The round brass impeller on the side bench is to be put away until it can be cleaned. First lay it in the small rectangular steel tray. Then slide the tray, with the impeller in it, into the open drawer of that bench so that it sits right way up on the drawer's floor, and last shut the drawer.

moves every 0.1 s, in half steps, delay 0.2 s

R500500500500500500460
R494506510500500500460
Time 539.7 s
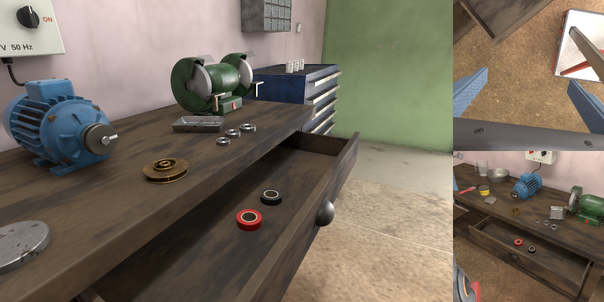C523 R526495292500600500599500516128e628407315

R483516524502500500460
R470528539504498501500
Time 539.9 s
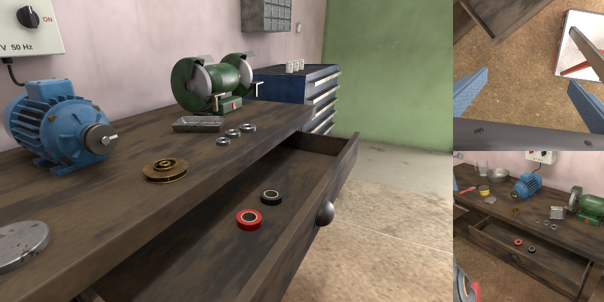C523 R526495293500600500599500516128e628407315

R461538554507498503461
R453544566509498502500
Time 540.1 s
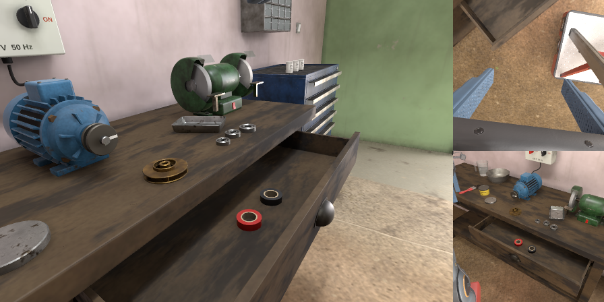C523 R524497296500600501599500516098e626407316

R448548571509498502500
R447550573509498502500
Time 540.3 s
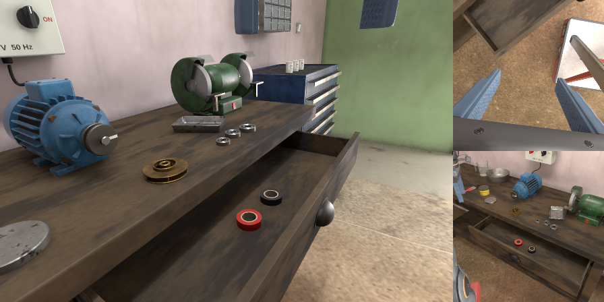C523 R519502303499600504599500517088e623409316

R447550573509498502500
R447550573509498502500
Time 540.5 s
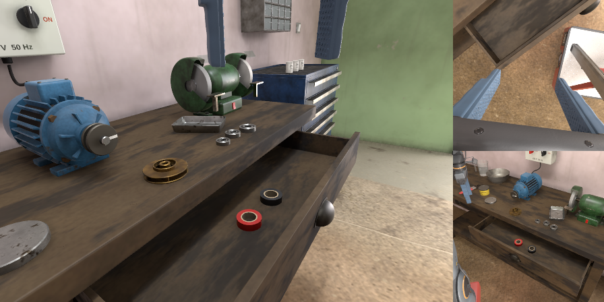C523 R513507311499600507598500518088e617411317

R447550573509496502500
R447550575509496502500
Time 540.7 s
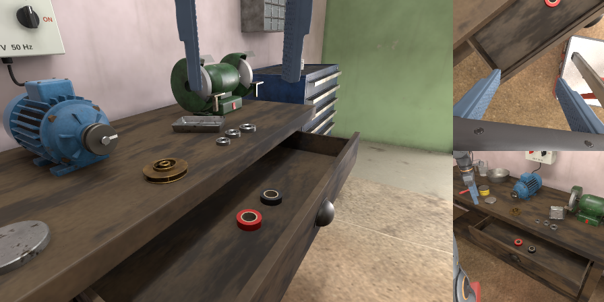C523 R507513319499600510598500518080e611414319

R447548573509498504500
R447548573511498504500
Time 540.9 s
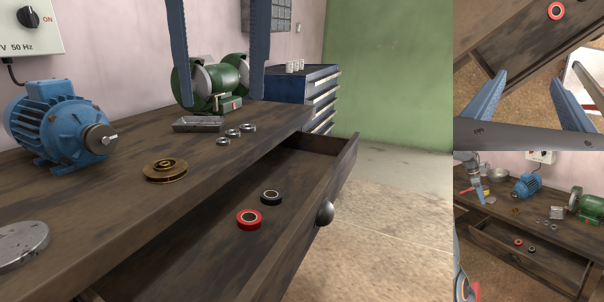C523 R501519327498599512598499520070e605417320

R446550571509498504500
R447550573509498502500
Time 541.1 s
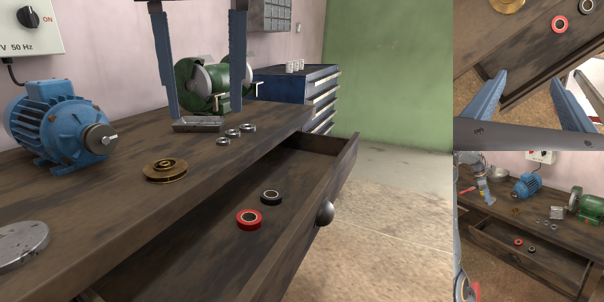C523 R495524335497599516598500520070e599421323

R449548573509498502500
R446550571509498504500
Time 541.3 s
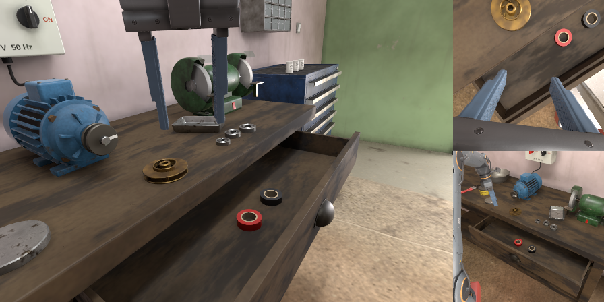C523 R489530343496598519598500521070e593425325

R447550573509496504500
R448546569509498502500
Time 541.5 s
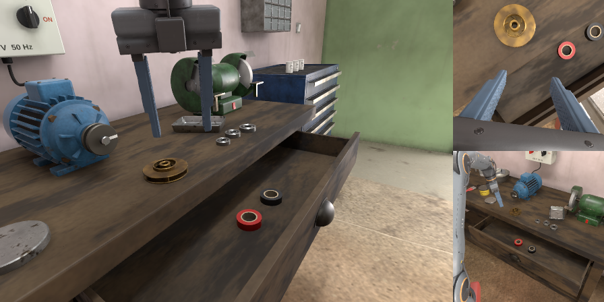C523 R484535351496598522598499522070e588430328

R453542564507498503500
R462534551505498503500
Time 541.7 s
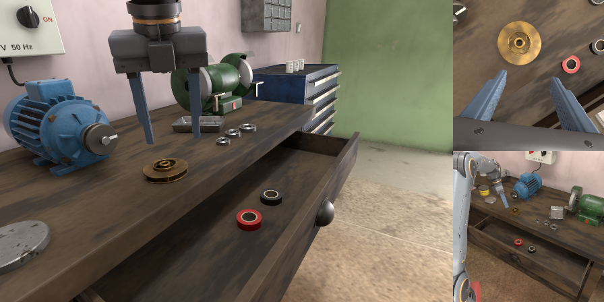C523 R478541360495597525597499523070e582436330

R473524537505498503500
R484514520
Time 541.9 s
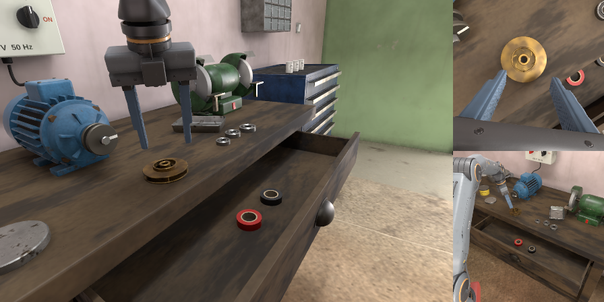C523 R473545366494596526597499523070e577442333

R494504510
hold
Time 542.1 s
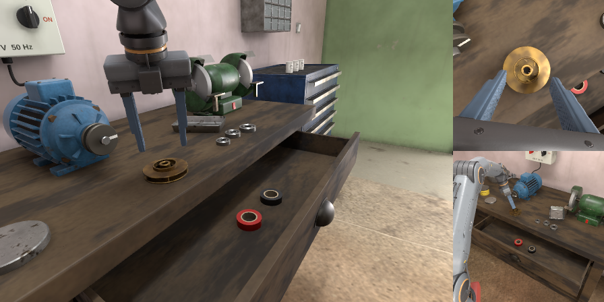C523 R470548370493596528597500524070e574446335

hold
R500502500
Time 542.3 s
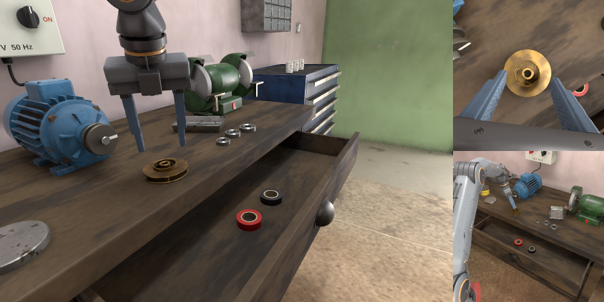C523 R470548370493596528597500524070e574447335

R499510504
R496518511
R495528515
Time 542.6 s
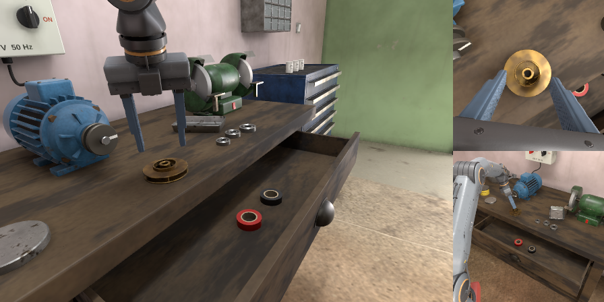C523 R470548370493596528597500524070e574447335

R493534516
R495534513
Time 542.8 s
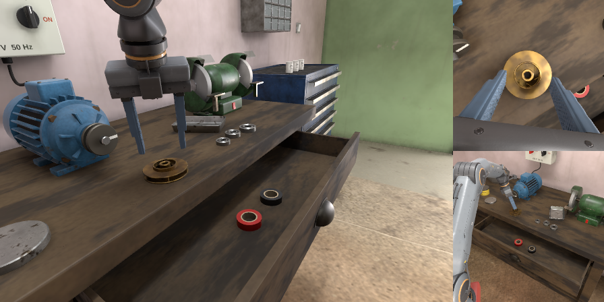C523 R469550371493596528597500524070e573448336

R498530509
R501522504
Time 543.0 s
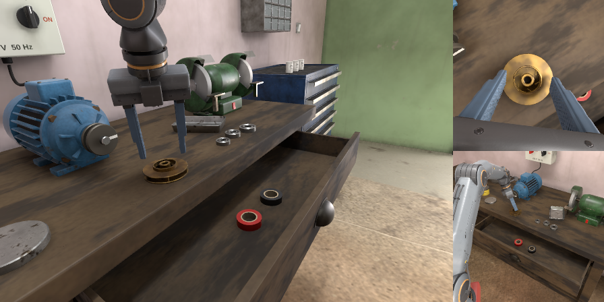C523 R469554373493596528597500524070e572450337

R500518500
R500510500
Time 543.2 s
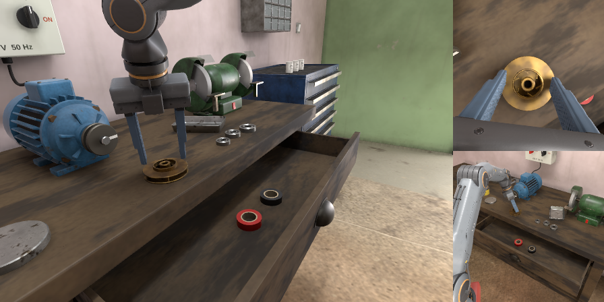C523 R468557374493596528597500524070e571452338

hold
hold
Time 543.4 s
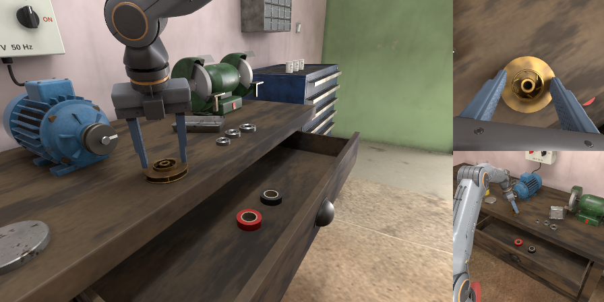C523 R468559374493596528597500524070e570453338

hold
R500500500500500500465
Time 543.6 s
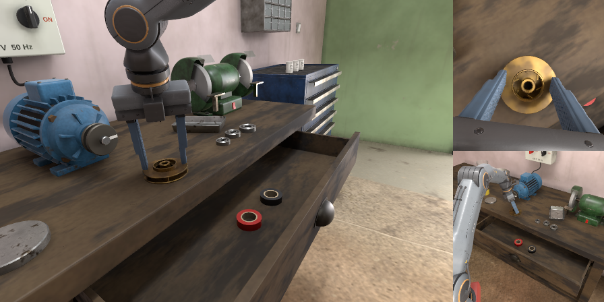C523 R468560374493596528597500524070e570453338

hold
hold
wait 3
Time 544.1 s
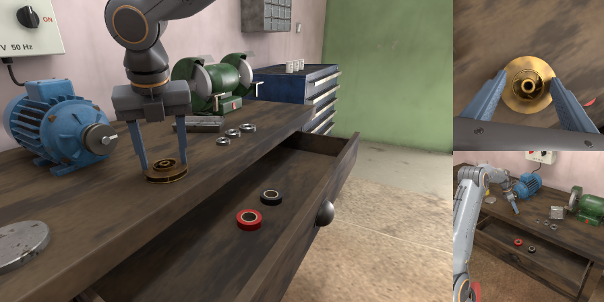C523 R468560374493596528597500524059e570453338

R502496500
R502484500
R500470502
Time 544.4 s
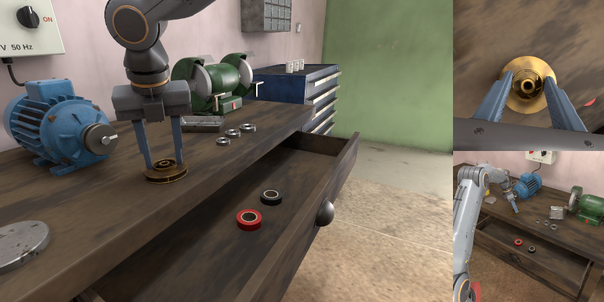C523 R468560374493596528597500524051e570453338

R501456512
R504448528
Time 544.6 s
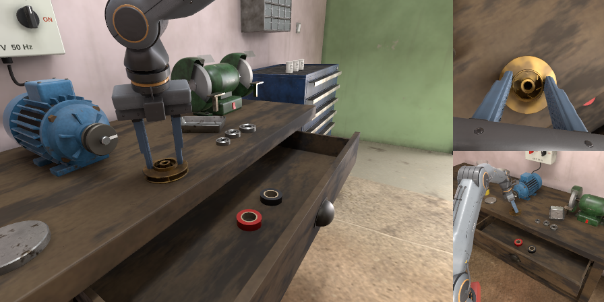C523 R469559374493596528597500524051e571453338

R510454553
R512470573
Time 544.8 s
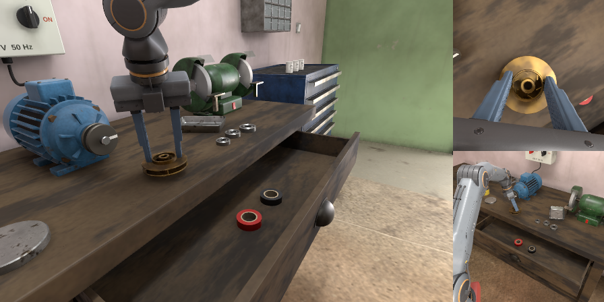C523 R468555375493596528597500524051e572451338

R516486589
R519494594
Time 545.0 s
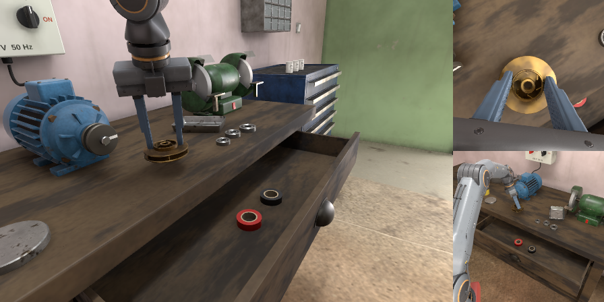C523 R470549381493596528597500524051e573449340

R517502597
R517502595
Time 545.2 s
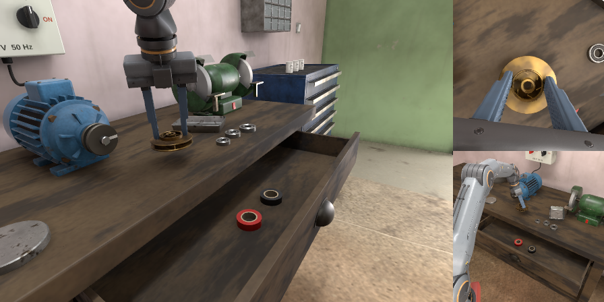C523 R471548390493596528597500524051e574449345

R517500597
R517498597
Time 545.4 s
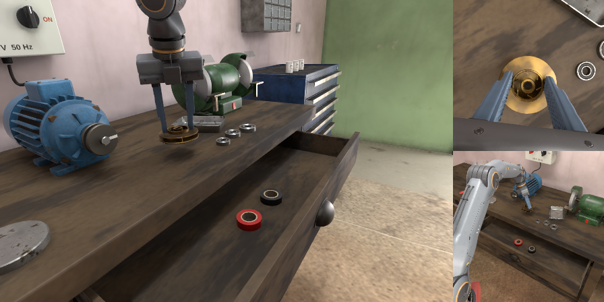C523 R473548401493596528597500524051e575451350

R517502597
R517500597
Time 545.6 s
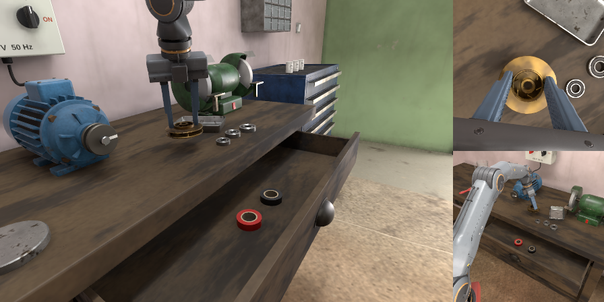C523 R475548412493596528597500524051e575453355

R517500597
R517500595
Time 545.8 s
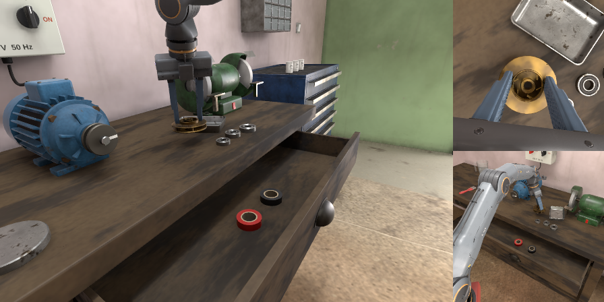C523 R477549422493596528597500524051e576456360

R515502587
R515500577
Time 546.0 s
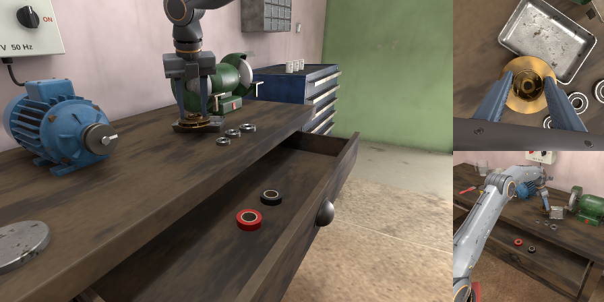C523 R479549433493596528597500524051e576460366

R511500559
R507498541
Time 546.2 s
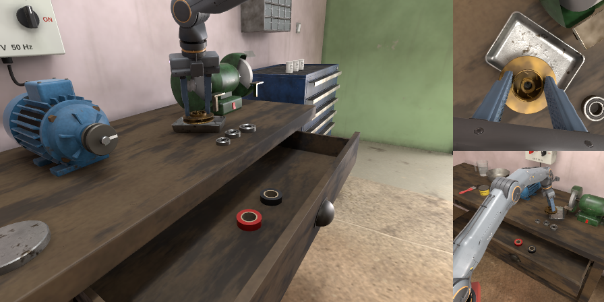C523 R481549443493596528597500524051e576465371

R502498520
hold
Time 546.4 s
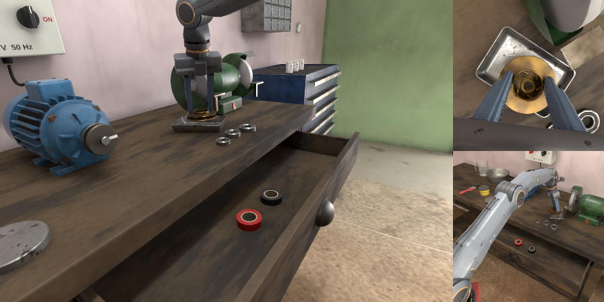C523 R482549450493596528597500524051e576469375

R500498498
hold
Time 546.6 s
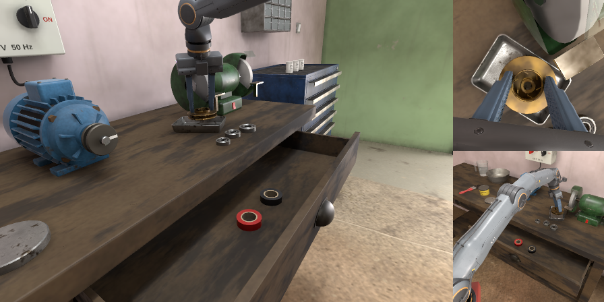C523 R483550453493596528597500524051e576471376

hold
R502502498
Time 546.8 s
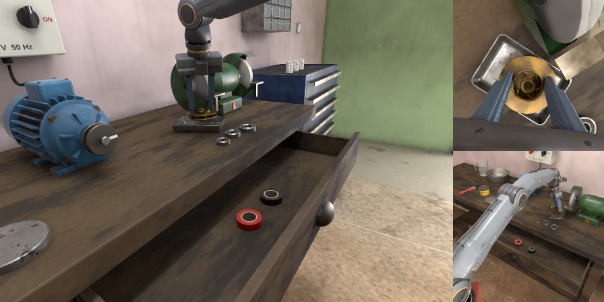C523 R483550453493596528597500524051e576471376

R502506498
R502508498
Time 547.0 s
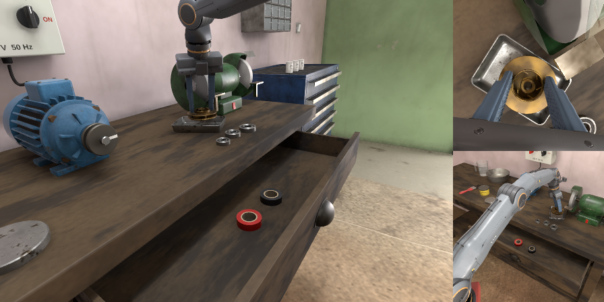C523 R483550453493596528597500524051e576471376

R502508498
R502508500
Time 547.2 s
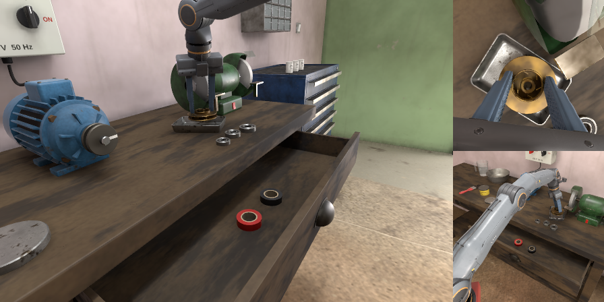C523 R483550453493596528597500524051e576471376

R502506500
R500508500
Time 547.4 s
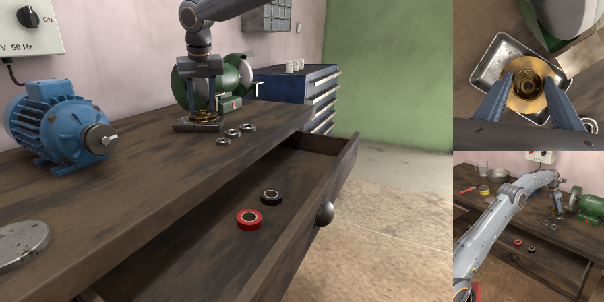C523 R483552452493596528597500524051e576471376

R500508500
R500510500
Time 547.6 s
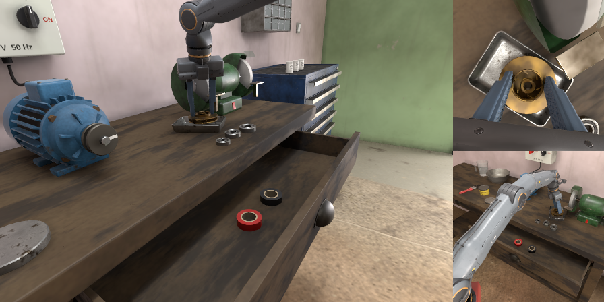C523 R483553452493596528597500524051e576471376

R502506500
R502506500
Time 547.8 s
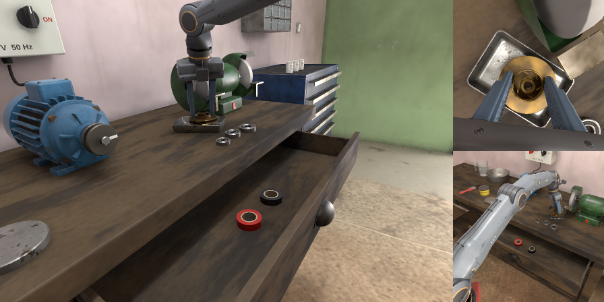C523 R483554452493596528597500524051e576471376

R500506500
R500508500
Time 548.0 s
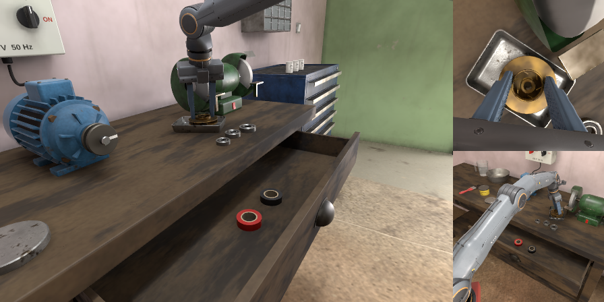C523 R483555452493596528597500524051e576471376

R500508498
R500508498
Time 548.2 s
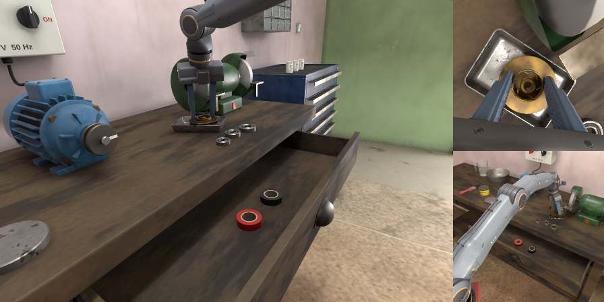C523 R483556452493596528597500524051e576472376

R500508500
R502508500
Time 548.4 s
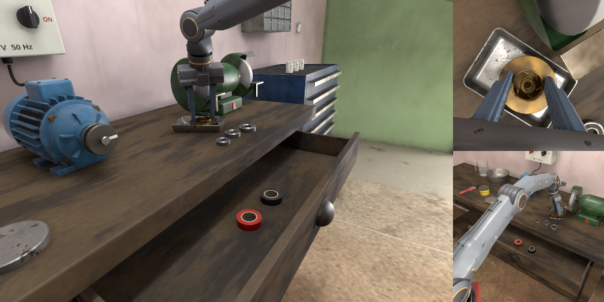C523 R483557452493596528597500524051e576472376

R502506500
R500498500
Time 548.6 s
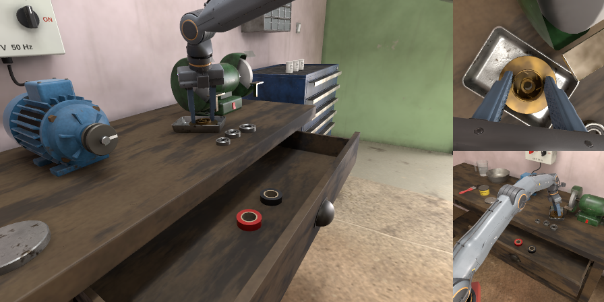C523 R483559452493596528597500524051e576473376

hold
hold
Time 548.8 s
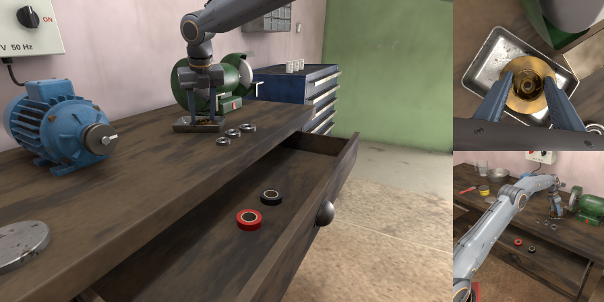C523 R483559452493596528597500524051e576472376

hold
hold
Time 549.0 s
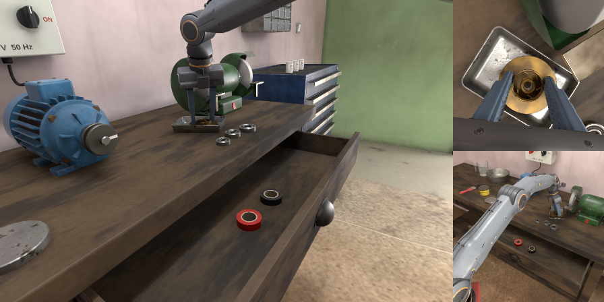C523 R483559452493596528597500524051e576473376

hold
R502498498
R500498490
R497498478
